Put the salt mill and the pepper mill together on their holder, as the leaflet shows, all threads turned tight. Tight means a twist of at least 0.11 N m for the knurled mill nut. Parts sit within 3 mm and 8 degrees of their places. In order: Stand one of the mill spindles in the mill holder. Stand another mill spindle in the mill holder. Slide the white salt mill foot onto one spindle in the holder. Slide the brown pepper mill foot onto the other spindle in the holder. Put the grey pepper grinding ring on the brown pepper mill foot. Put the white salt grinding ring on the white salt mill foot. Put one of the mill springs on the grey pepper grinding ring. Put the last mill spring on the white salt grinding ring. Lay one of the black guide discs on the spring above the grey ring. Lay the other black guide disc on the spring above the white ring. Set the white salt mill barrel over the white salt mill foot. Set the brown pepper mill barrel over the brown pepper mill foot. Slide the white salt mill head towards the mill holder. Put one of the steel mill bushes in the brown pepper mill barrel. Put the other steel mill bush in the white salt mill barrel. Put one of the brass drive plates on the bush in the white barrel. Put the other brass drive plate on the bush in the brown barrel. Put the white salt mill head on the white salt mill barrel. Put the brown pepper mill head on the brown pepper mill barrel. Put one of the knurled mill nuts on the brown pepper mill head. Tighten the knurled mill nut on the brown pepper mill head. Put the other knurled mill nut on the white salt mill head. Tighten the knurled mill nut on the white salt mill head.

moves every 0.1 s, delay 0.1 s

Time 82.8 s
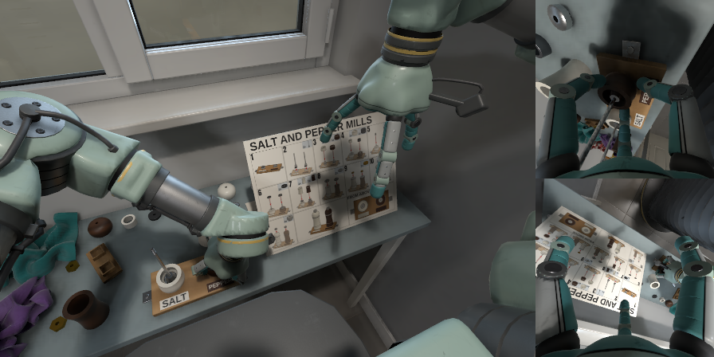C544 R543564329500600500407500464142t500418647i571541647m429541647e607530320 L473637316469593522576538447053t500528646i533480646m468481646e435541303 E479544

L499500499i496504501m502502501
Lt500501501i494506501m504503501
Lt500502501i492506500m506504500
Li491505499m508503499
Lt500503501i490502497m510503497
Lt500501501i495501499m505501499
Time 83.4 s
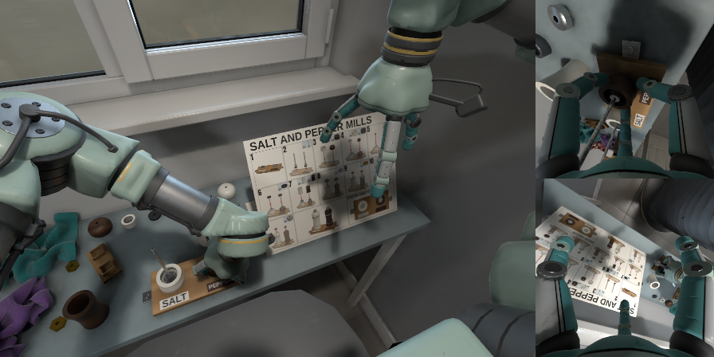C544 R543564330500600500407500464142t500418647i571541647m429541647e607530320 L473637316469593521576538447052t500527647i533484648m466482648e435541303 E479544

Lt500499500i500499500m500499500
L499499498t500501500i502499500m498499500
L499498499t500503500i503498500m497498500
L499493499t500505500i503498500m496498500
L499485499t500513500i505496500m494496500
L500470498t500518500i508494499m492494499
L500451498t500514500i505495499m495496499
L500436498t500507500i502497499m499498499
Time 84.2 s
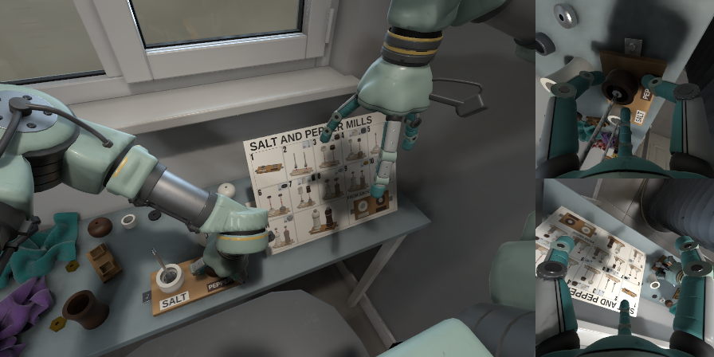C544 R543564329500600500407500464142t500418647i571541647m429541647e607530320 L473632316469593522576538447073t500542647i540479648m459478647e434534301 E479544

L500427499
L499437503499501502500
L498459512497502504500
L494486527495505504500
L487506544494509500500
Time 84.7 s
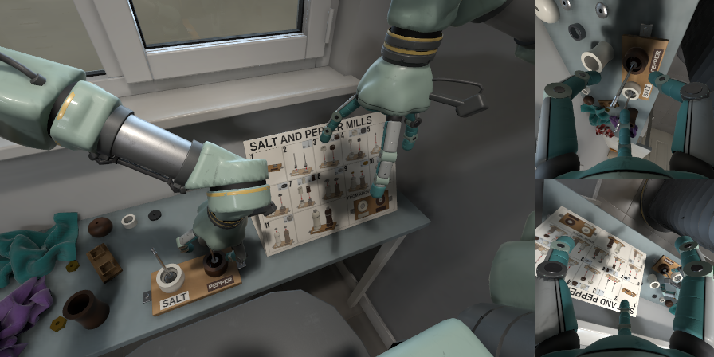C544 R543564330500600500407500464142t500418647i571541647m429541647e607530320 L473609319467592521574539445077t500546647i540477647m459476647e433519296 E479544

L479514557494511496500
L470512564494510493500
L463504564495507493500
L458496562495502493500
L465500557496499493500
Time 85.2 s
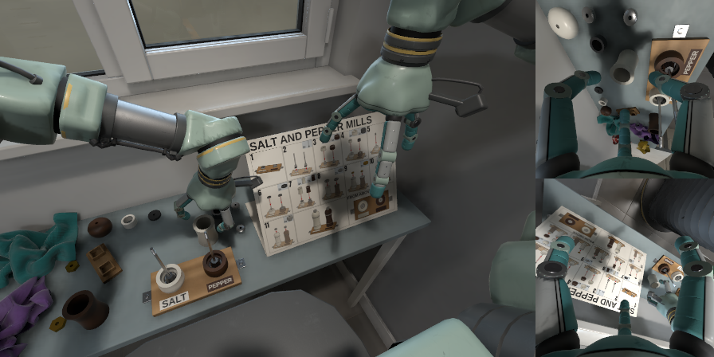C544 R543564329500600500407500464142t500418647i571541647m429541647e607530319 L463613341475595515569529434077t500546647i540477647m459476647e425526297 E479544

L481514550497496493500
L502532537500496494500
L521546521502496495500
L529549508
L526544500503499498500
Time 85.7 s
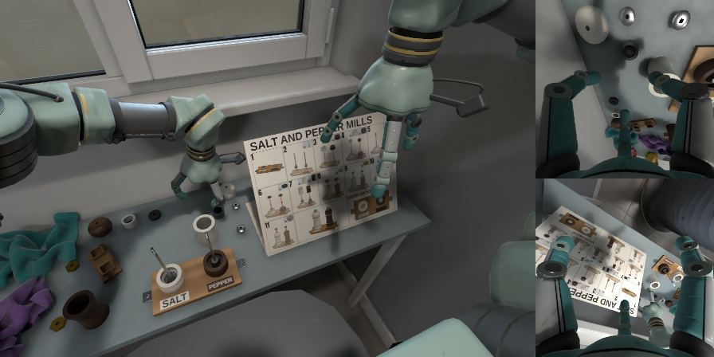C544 R543564329500600500407500464142t500418647i571541647m429541647e608530319 L460623358482598512574521436077t500546647i540477647m459476647e429540301 E479544

L518532498
hold
L503507498501500499500
hold
hold
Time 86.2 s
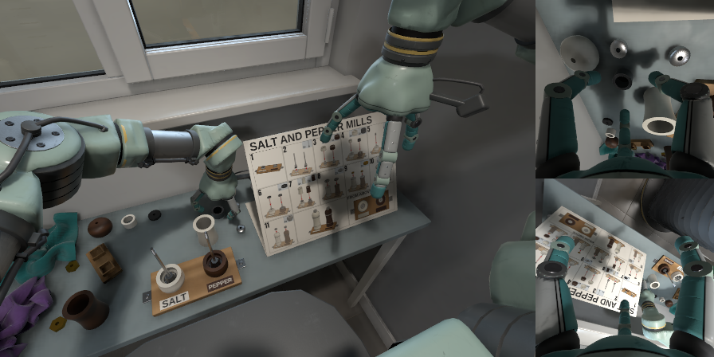C544 R543564329500600500407500464142t500418647i571541647m429541647e607530319 L466633358484598514575521437077t500546647i540477647m459476647e432547303 E479544

hold
L500498499
hold
Lt500482500i494503500m507504500
hold
hold
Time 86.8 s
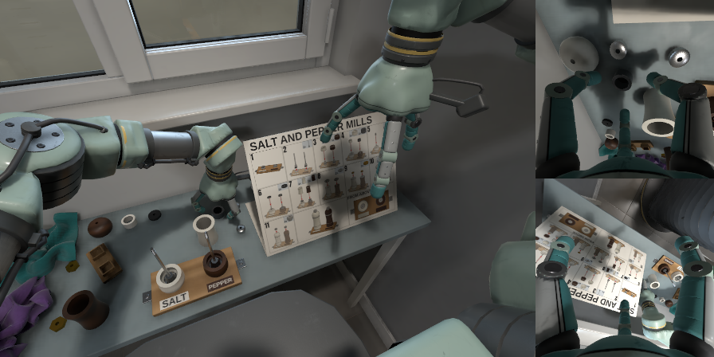C544 R543564329500600500407500464142t500418647i571541647m429541647e607530319 L466633358484598514575521437063t500534647i537479647m463479647e432547303 E479544

hold
hold
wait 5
L499508498
L499516499
L499523499
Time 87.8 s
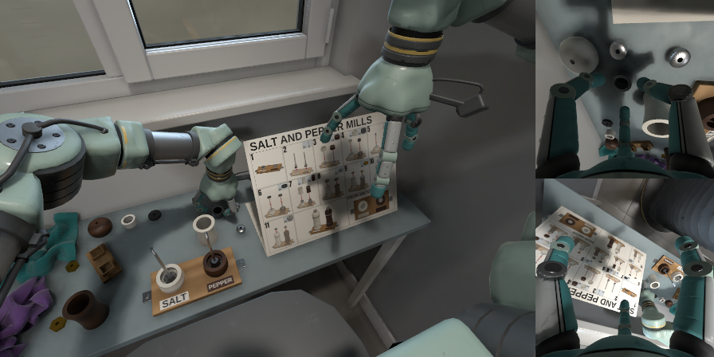C544 R543564329500600500407500464142t500418647i571541647m429541647e607530319 L466636358484598514575521437056t500528647i535480647m466480647e432548303 E479544

L499523499
L500517498
L500508498500500500500
L500502498
Lt500501500
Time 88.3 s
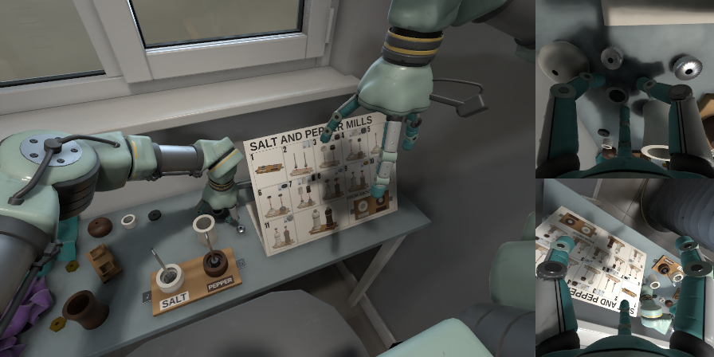C544 R543564329500600500407500464142t500418647i571541647m429541647e607530320 L466642359484598513575521437055t500528646i535480647m466480647e433553303 E479544

hold
Lt500502501
Lt500502501i488507500m511506500
hold
Lt500503501
Lt500504501
Li497501499m503502500
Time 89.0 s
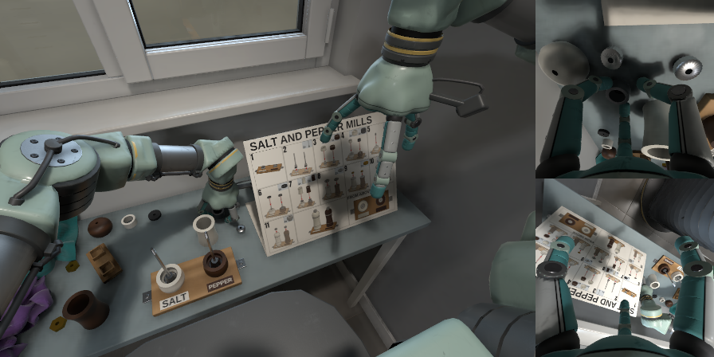C544 R543564329500600500407500464142t500418647i571541647m429541647e607530319 L466642359484598513575521437041t500528647i525486647m475486647e433553303 E479544

Lt500505501i496502498m505503499
Li495502498m506503499
Li494502497m507503498
Li493501497m508503497
Lt500503501i491500497m508501497
hold
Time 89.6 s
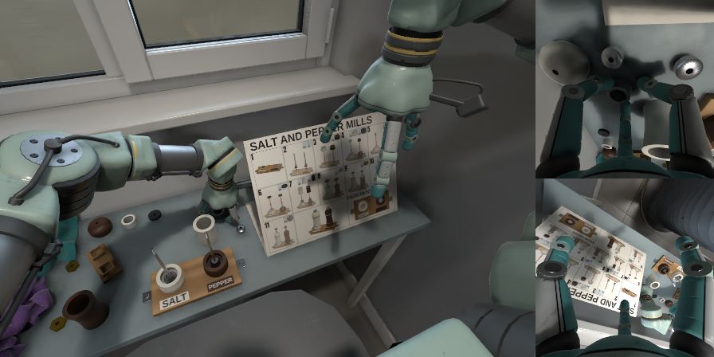C544 R543564329500600500407500464142t500418647i571541647m429541647e607530319 L466642359484598513575521437039t500529647i524488646m476488647e433553303 E479544

hold
L499491499500499500500
L499480500500497501500
L498461503501493502500t500498500i499499501m501498500
L497444504501490503500t500497499m502497500e506469499
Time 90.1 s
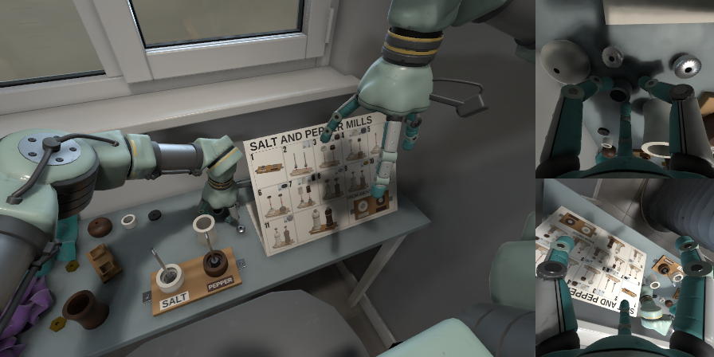C544 R543564329500600500407500464142t500418647i571541647m429541647e607530319 L466639359483598513576521438041t500531647i524487646m476488647e433550303 E479544

L496432505502487504500i498499501m503496499
L496427505502486504500i495500500m504497499
L496426505502485504500i493501499m505499499
L499427503502486503500i492502498m506502499
L509436493502488498500
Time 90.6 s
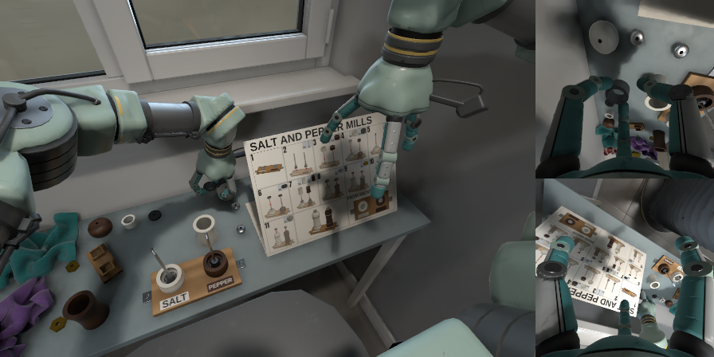C544 R543564329500600500407500464142t500418647i571541647m429541647e607530319 L464610362476596511585527455041t500528646i524486648m476484647e437533301 E479544

L519449482503492492500
L528469466504498487500
L530484453505503486500
L526488442506507492500
L518482435507508499500
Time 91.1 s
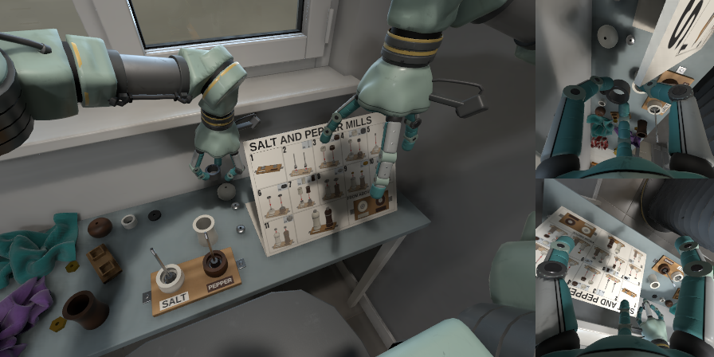C544 R543564329500600500407500464142t500418647i571541647m429541647e607530319 L473597352487598515590518460040t500528646i524487648m476485647e428522296 E479544

L510475432508508506500
L503472431507507511500
L495484434505509515500
L489501439502511517500
L486527455497512515500
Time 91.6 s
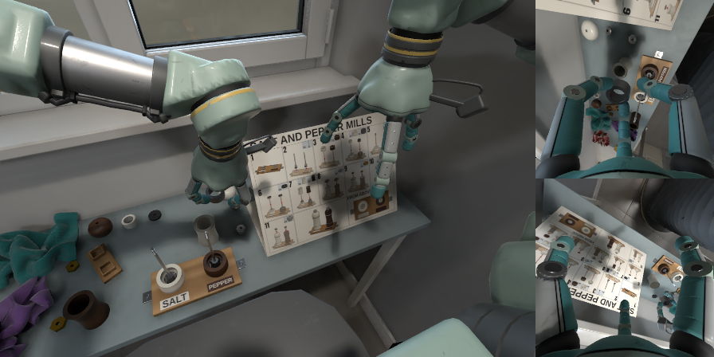C544 R543564329500600500407500464142t500418647i571541647m429541647e607530320 L476589326479594527582532452040t500528646i524487648m476485647e427507289 E479544

L486548471494511512500e510522515
L489563486494508507500
L494569493
L498569497
L500564497
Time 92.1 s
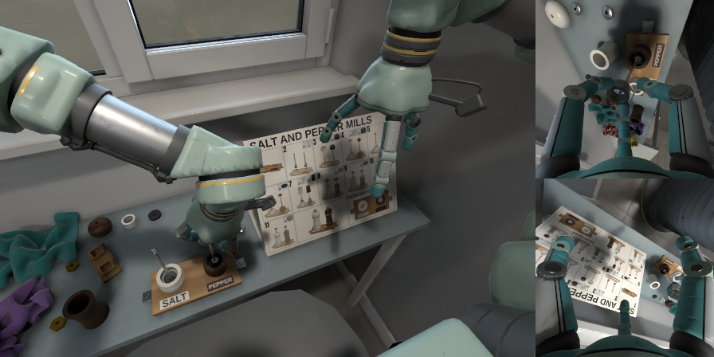C544 R543564330500600500407500464142t500418647i571541647m429541647e607530320 L472610317470592525571539441040t500528646i524487648m476485647e432519296 E479544

L500552497
L500537498
L499520499
L499509499
hold
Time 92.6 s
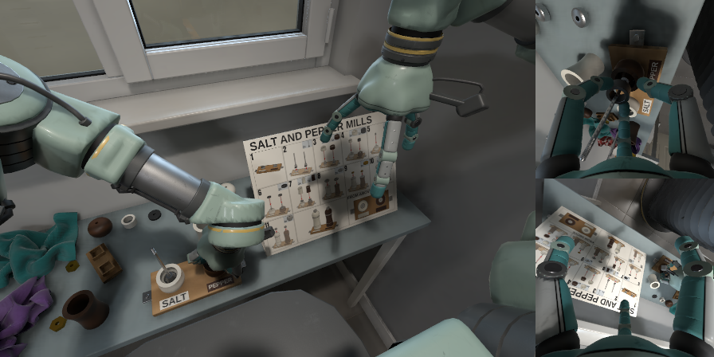C544 R543564329500600500407500464142t500418647i571541647m429541647e607530319 L472628316470592525571539441040t500528646i524487648m476485647e434531300 E479544

hold
hold
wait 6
L500499498501500500500
L501501498502500499500
L501503498
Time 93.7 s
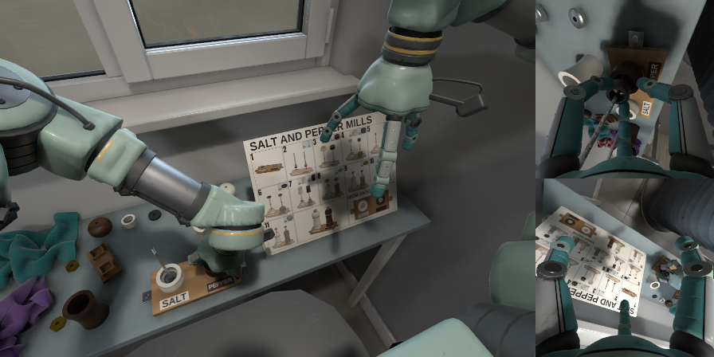C544 R543564329500600500407500464142t500418647i571541647m429541647e607530320 L472628316470592525571539441040t500528646i524487648m476485647e434531300 E479544

L500505498
L500506498
L501505497
L501504497
L501504498
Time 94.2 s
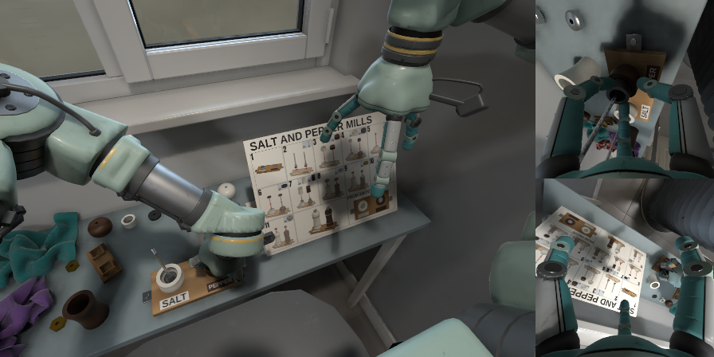C544 R543564329500600500407500464142t500418647i571541647m429541647e607530320 L473631316471592526571539441040t500528646i524487648m476485647e435533301 E479544

L500503498
L500503499
L499502499
L499501500
L498501500
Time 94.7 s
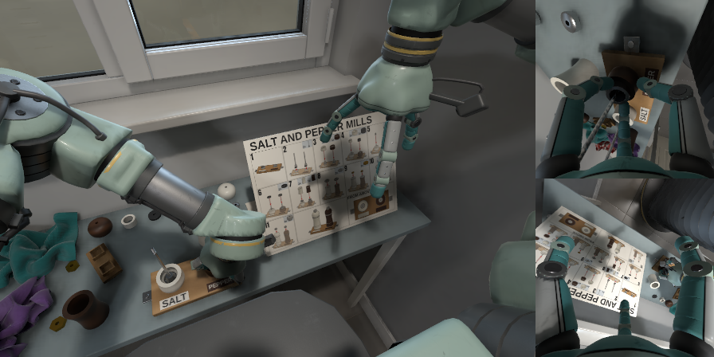C544 R543564329500600500407500464142t500418647i571541647m429541647e607530320 L473633316471592526571539441040t500528646i524487648m476485647e435534301 E479544

L497500501
L497500500
hold
hold
L499499499
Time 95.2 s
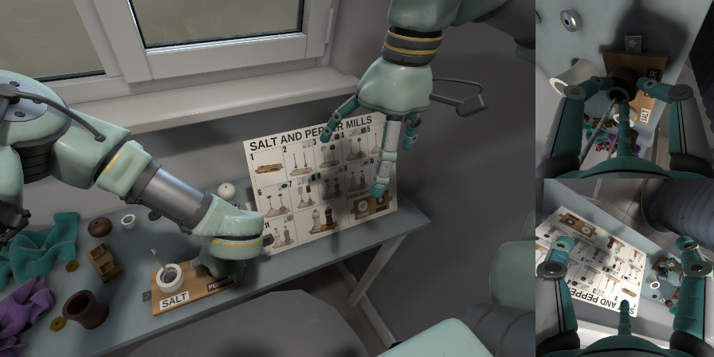C544 R543564329500600500407500464142t500418647i571541647m429541647e607530320 L472633316471592526571539441040t500528646i524487648m476485647e435535301 E479544

hold
hold
Li500500499m501501499
L499498499i500500501m501500500
L499497499t500502500i501499500m499499500
L500495499t500503500i502498500m498498500
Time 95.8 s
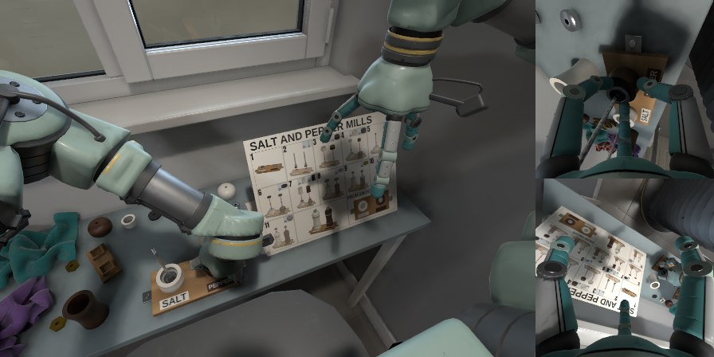C544 R543564329500600500407500464142t500418647i571541647m429541647e607530320 L472633317471592526571539441041t500529646i525487648m475485647e434535301 E479544

L500489498t500505500i503498499m496497500
L500479498t500508500i509495499m493496500
L499461499i508495499m493497499
L499444499
L499431499500500499500i502498500
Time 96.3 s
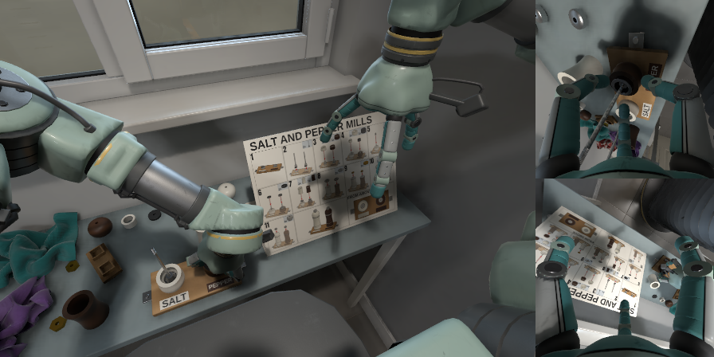C544 R543564329500600500407500464142t500418647i571541647m429541647e607530319 L472625316471592526571539441058t500537647i532482647m469481647e433526299 E479544

L498426499
L491427502499499498500
L481433508498498497500
L464448517497496497500
L450467524497496496500
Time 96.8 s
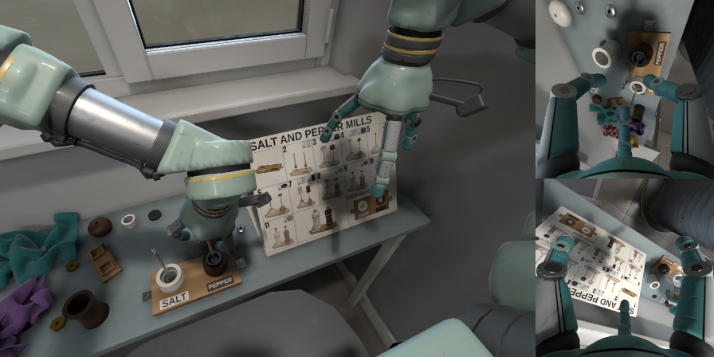C544 R543564330500600500407500464142t500418647i571541647m429541647e607530320 L468598318473593525573537442060t500538647i533481647m467481646e423508288 E479544

L439488529497496497500
L436504531498496497500
L436518531498496497500
L439527530498496497500
L441535529498496497500
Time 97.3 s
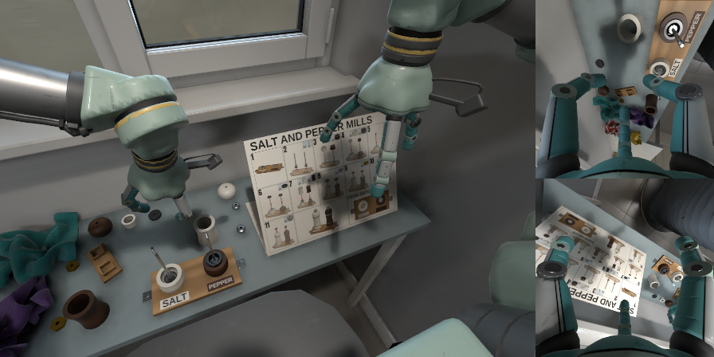C544 R543564330500600500407500464142t500418647i571541647m429541647e608530320 L445596330476595520578531445060t500538647i533481647m467481646e405512281 E479544

L443539527498497497500
L444543527498497497500
L445544526498497498500
L446544526498496498500
L447544526498496498500
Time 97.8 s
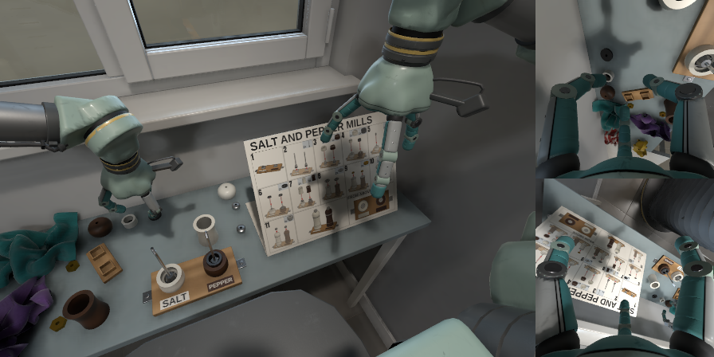C544 R543564330500600500407500464142t500418647i571541647m429541647e608530319 L423612342480597515581525448060t500538647i533481647m467481646e395528282 E479544

L450545524498497497500
L455545521498497497500
L469539514
L483531507
L494518502500499500500
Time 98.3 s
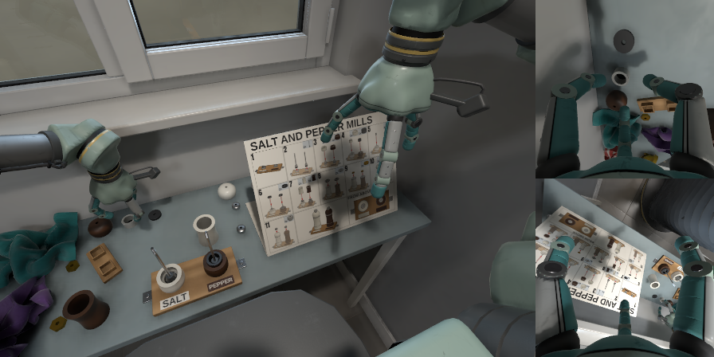C544 R543564329500600500407500464142t500418647i571541647m429541647e608530319 L406630350483598511584520450060t500538647i533481647m467481646e393543284 E479544

hold
hold
L500500498
hold
hold
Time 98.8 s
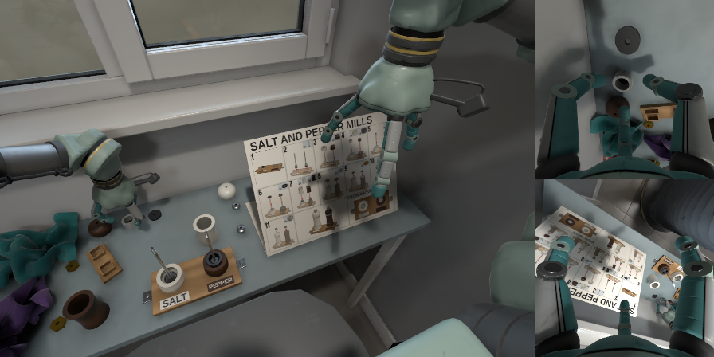C544 R543564329500600500407500464142t500418647i571541647m429541647e608530319 L405634351482598510585520451060t500538647i533481647m467481646e393545285 E479544

Lt500491500i501499500m499500500
hold
Lt500492500
hold
hold
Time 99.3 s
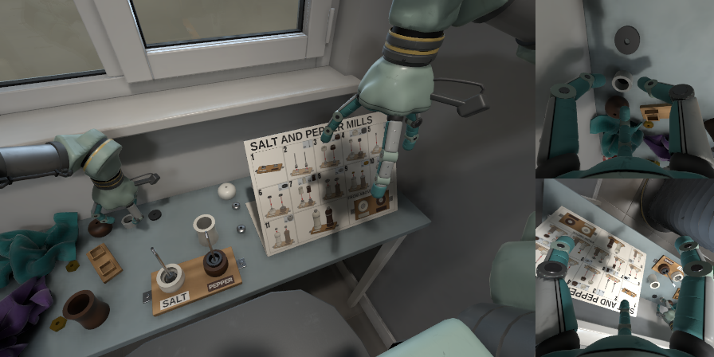C544 R543564329500600500407500464142t500418647i571541647m429541647e608530319 L405634351482598510585520451055t500528647i534480647m466481646e393545285 E479544

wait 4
L500507499
L500516498
L500522498
L499522498
L499515499
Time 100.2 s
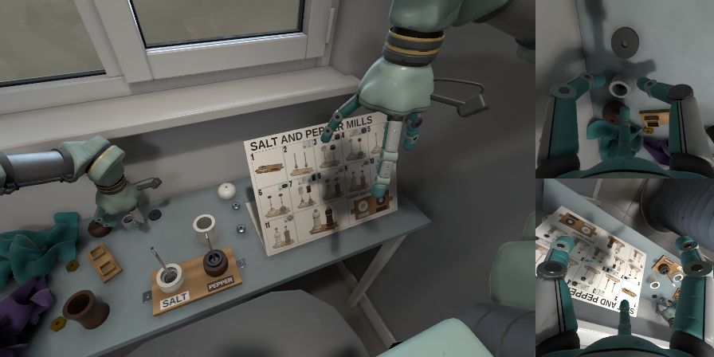C544 R543564329500600500407500464142t500418647i571541647m429541647e608530319 L405640351482598510585520451055t500528647i534480647m466481646e394549286 E479544

hold
hold
hold
Li492505499m509505500
Li489507499m511506500
L500499498i490506500
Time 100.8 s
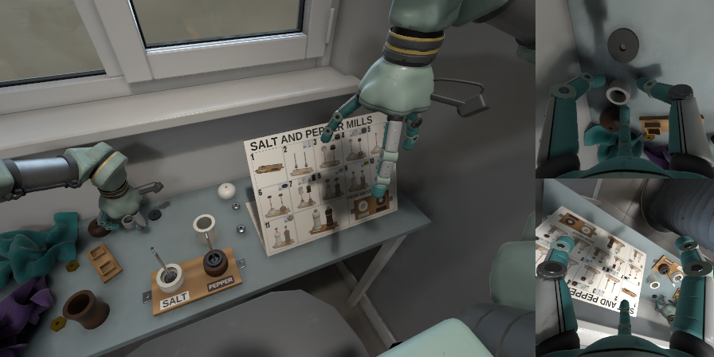C544 R543564329500600500407500464142t500418647i571541647m429541647e608530319 L404642351482598510585520451051t500528646i531482647m469483647e394550286 E479544

Lt500501501
hold
Lt500502501i496502500m504502500
Li494503499m505502500
Li492503498m507503499
Lt500503500i492503497m508502498
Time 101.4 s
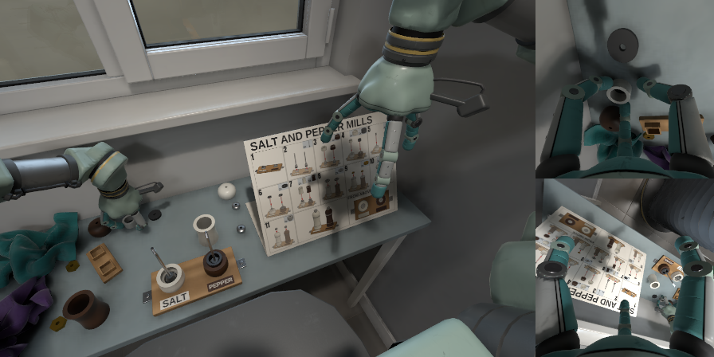C544 R543564329500600500407500464142t500418647i571541647m429541647e608530319 L405642351482598510585520451040t500528647i524487647m476487648e394550286 E479544

Li491502496m509502497
Lt500502499i490501496m509501496
hold
hold
hold
